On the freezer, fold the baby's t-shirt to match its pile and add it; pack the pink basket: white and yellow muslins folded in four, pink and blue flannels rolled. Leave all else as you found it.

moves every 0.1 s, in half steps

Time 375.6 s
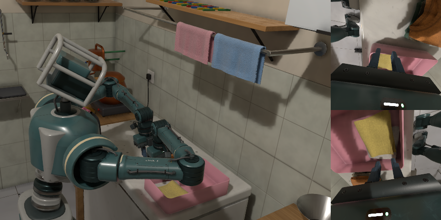C522 R510699564509599513416514447030e531646486 L497698584517598499584486552031e442636644

B500532500
B500529500
B500525500
B500520500
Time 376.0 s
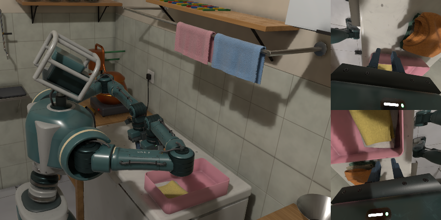C522 R504699574509599513416514447030e524646497 L491698594517598499584486552031e435636655

B500515500
R501500498 B500509500
hold
hold
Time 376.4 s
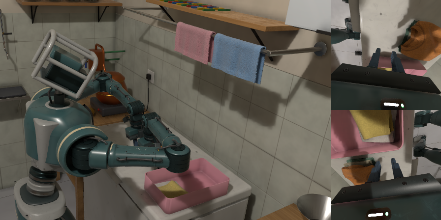C522 R501699579509599513416514447030e522646501 L487698599518598499584486552031e433636659

hold
hold
hold
hold
